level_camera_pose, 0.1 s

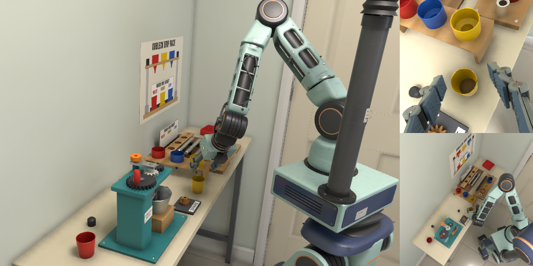R 52 523 1100, -22 76 61, 94 0 35, 66. Camera 621, 2 34 94, 100 -7 0
R513631525478576561594500535066

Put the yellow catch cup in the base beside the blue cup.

R512632521477577560593499536066
